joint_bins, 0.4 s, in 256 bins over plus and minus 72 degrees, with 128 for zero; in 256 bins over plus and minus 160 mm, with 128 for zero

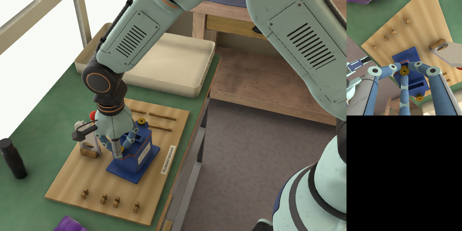R joints -21 33 104 -6 36 69, 443 180 127, 0 -1 -100, 73 -68 0, 22, tips 0 -17 147, 16 9 147, -19 12 146. Torso joints 271. Base. Camera 4 525 814, 42 -55 -72, -79 -62 1

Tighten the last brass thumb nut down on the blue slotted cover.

128 128 128 128 128 147 0 128 142 120 111 118 116 146 117 117 128 128 128 128
